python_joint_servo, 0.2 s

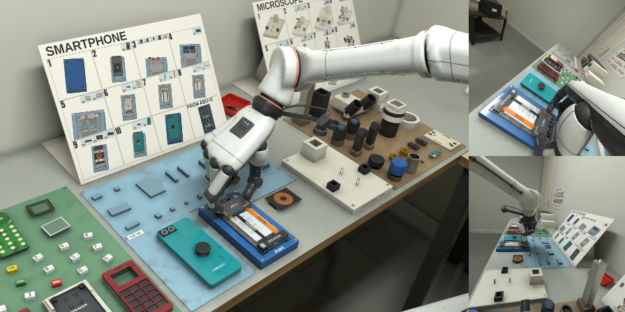R joints -30 19 98 21 75 -120, 459 387 42, 0 0 -100, -34 94 0, 34, tips 22 28 165, 22 104 167, 9 63 92, -15 60 82, -31 58 74. Torso joints 292. Base. Camera -299 764 740, 74 -36 -57, -36 -93 11
arm.servo_j([-0.523, 0.331, 1.702, 0.360, 1.306, -2.100])
arm.gripper.move(0.034)
arm.move_thumb(0.022, 0.028, 0.165)
arm.move_index(0.022, 0.104, 0.167)
arm.move_middle(0.009, 0.063, 0.092)
arm.move_ring(-0.015, 0.060, 0.082)
arm.move_little(-0.031, 0.058, 0.074)
torso.move(0.292)
base.move(0.000, 0.000, 0.000)

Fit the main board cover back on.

arm.servo_j([-0.523, 0.334, 1.705, 0.365, 1.299, -2.103])
arm.gripper.move(0.019)
arm.move_thumb(0.022, 0.031, 0.165)
arm.move_index(0.022, 0.102, 0.167)
arm.move_ring(-0.015, 0.060, 0.081)
arm.move_little(-0.030, 0.058, 0.075)
